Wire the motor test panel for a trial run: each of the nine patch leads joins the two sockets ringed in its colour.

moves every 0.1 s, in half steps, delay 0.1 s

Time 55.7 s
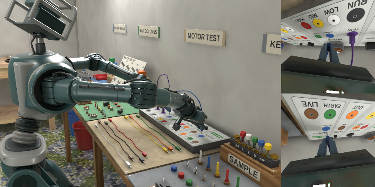C516 R567627554551571549431500572011e500564467 L538627621570571493511499599011e434567654

R500504500 L500506500
R498510499 L502510501
R498514499 L502512501
R500512500 L500512500
R500510500 L500514500
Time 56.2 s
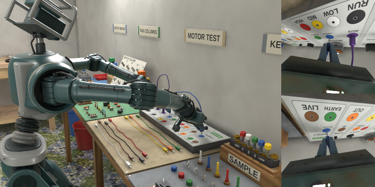C516 R567629554551571549431500572011e500565467 L538628621570571493511499599011e434568654

R500512500 L500514500
R500520500 L500518500
R500530500 L500524500
R500542500 L501534498
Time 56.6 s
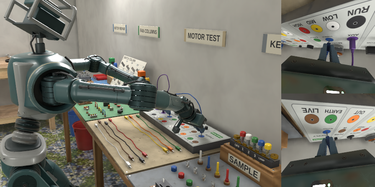C516 R567630554552570549431500572011e500566468 L538631621571570493511499599011e434569653

R500552500 L501538498
R504552502 L501538498
R502538501 L501542498
R502538501 L501540498
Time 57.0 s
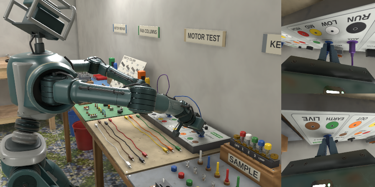C516 R567635554552569550431500572011e500569468 L538634622572569493511499599011e434572653

R502534501
R502524501 L501526498
R502512501 L501514498
R502504501 L501506498
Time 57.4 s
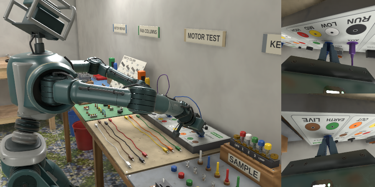C516 R567635554552569550431500572011e500569468 L538634622572569493511499599011e434572653

R502498501 L500498500
R502496501
hold
hold
